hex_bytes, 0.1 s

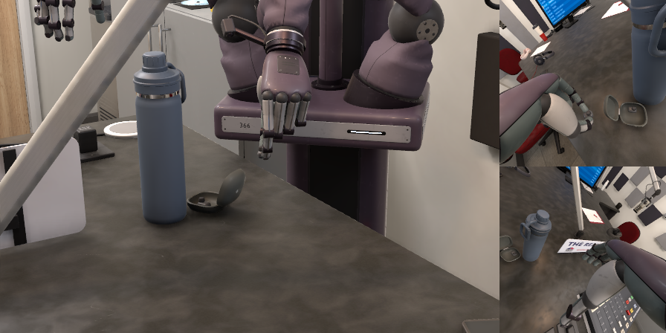R -276 244 1357, 0 100 0, -25 0 -97, 114, tips 15 -24 137, 21 109 141, 4 109 141, -13 110 136, -28 111 118. L 17 419 1226, -14 99 -2, -5 1 100, 3, tips 15 -29 139, 15 -55 140, 7 -38 65, -9 -37 57, -23 -35 52. Camera 1284, -1 34 94, 100 2 0

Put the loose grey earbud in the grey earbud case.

80080080080080080000080080080080080080080080080080080080080080080083C8358008407F5728FF1800800800800800800800800800800800800800800800
